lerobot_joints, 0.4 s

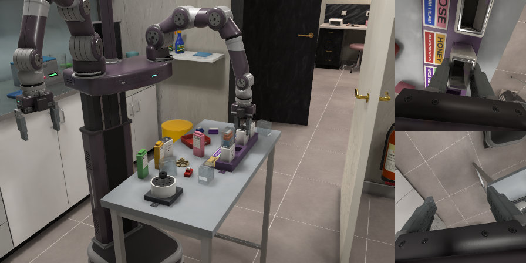R joints 59 20 25 105 0 30 -59, 245 -496 262, 0 0 -100, 0 100 0, 94. L joints 13 58 18 85 -1 19 -85, 468 281 86, 0 1 -100, 96 29 0, 39. Torso joints 903. Base. Camera 1335 -962 696, -62 68 -38, 74 67 -1
{"right_j1.pos": 58.9, "right_j2.pos": 20.1, "right_j3.pos": 24.9, "right_j4.pos": 104.8, "right_j5.pos": 0.0, "right_j6.pos": 30.2, "right_j7.pos": -58.9, "right_grip.pos": 100, "left_j1.pos": 12.7, "left_j2.pos": 58.1, "left_j3.pos": 17.8, "left_j4.pos": 85.3, "left_j5.pos": -1.3, "left_j6.pos": 18.7, "left_j7.pos": -84.6, "left_grip.pos": 42, "t1.pos": 903.3, "forward.pos": 0.0, "left.pos": 0.0, "turn_left.pos": 0.0}

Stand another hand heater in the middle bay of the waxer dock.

{"right_j1.pos": 59.0, "right_j2.pos": 20.0, "right_j3.pos": 24.9, "right_j4.pos": 105.0, "right_j5.pos": 0.0, "right_j6.pos": 30.2, "right_j7.pos": -59.0, "right_grip.pos": 100, "left_j1.pos": 12.8, "left_j2.pos": 58.8, "left_j3.pos": 17.8, "left_j4.pos": 84.7, "left_j5.pos": -1.2, "left_j6.pos": 18.6, "left_j7.pos": -84.9, "left_grip.pos": 30, "t1.pos": 903.4, "forward.pos": 0.1, "left.pos": 0.0, "turn_left.pos": 0.0}
